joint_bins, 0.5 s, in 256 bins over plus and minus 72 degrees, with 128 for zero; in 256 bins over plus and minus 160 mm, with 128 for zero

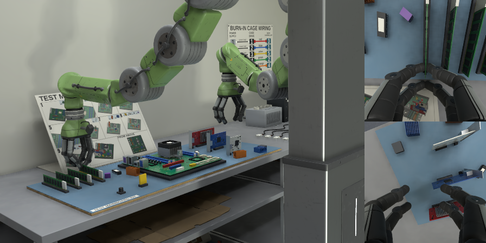R joints 19 1 39 75 113 156 20, 492 -334 980, 0 0 -100, 26 97 0, 56, tips 19 -36 146, 18 36 147, -18 36 147, -18 -36 147. L joints 8 37 6 51 142 116 45, 628 271 907, 0 0 -100, -2 100 0, 0, tips 19 7 146, 18 -7 147, -18 -5 145, -18 5 145. Torso joints 819. Base. Camera -613 968 1258, 72 -68 -16, -69 -72 -4

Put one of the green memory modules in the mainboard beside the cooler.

128 128 128 128 128 128 128 113 128 128 128 128 128 128 128 128 128 128 128 128 125 120 146 138 107 162 110 0 128 128 128 128 128 128 128 128 128 128 128 128 128 128 128 128
